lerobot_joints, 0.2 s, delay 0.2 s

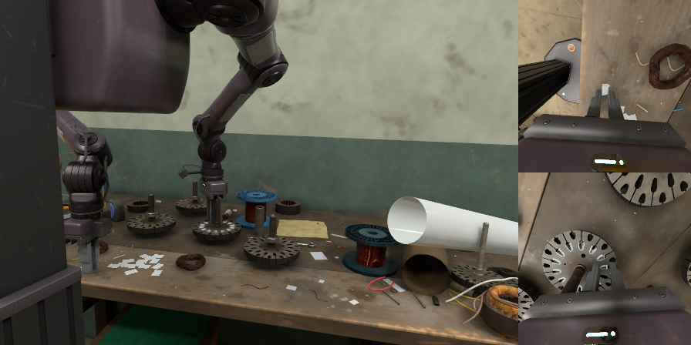R joints 81 -8 -124 56 -57 10 -159, 500 40 809, 0 0 -100, 66 75 0, 18. L joints 57 48 -124 124 -46 -49 -104, 168 168 772, 0 0 -100, 97 23 0, 12. Torso joints 802. Base. Camera -345 -435 1123, 92 35 -17, 36 -93 3
{"right_j1.pos": 80.6, "right_j2.pos": -8.2, "right_j3.pos": -124.4, "right_j4.pos": 55.7, "right_j5.pos": -56.9, "right_j6.pos": 9.7, "right_j7.pos": -158.8, "right_grip.pos": 16, "left_j1.pos": 57.0, "left_j2.pos": 48.1, "left_j3.pos": -123.8, "left_j4.pos": 124.2, "left_j5.pos": -45.6, "left_j6.pos": -49.0, "left_j7.pos": -104.2, "left_grip.pos": 11, "t1.pos": 801.7, "forward.pos": 0.0, "left.pos": 0.0, "turn_left.pos": 0.0}

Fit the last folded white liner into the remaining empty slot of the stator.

{"right_j1.pos": 80.5, "right_j2.pos": -8.2, "right_j3.pos": -124.5, "right_j4.pos": 55.8, "right_j5.pos": -56.9, "right_j6.pos": 9.7, "right_j7.pos": -158.7, "right_grip.pos": 9, "left_j1.pos": 57.5, "left_j2.pos": 48.6, "left_j3.pos": -123.4, "left_j4.pos": 125.5, "left_j5.pos": -47.2, "left_j6.pos": -49.0, "left_j7.pos": -103.1, "left_grip.pos": 9, "t1.pos": 801.6, "forward.pos": 0.0, "left.pos": 0.1, "turn_left.pos": 0.0}
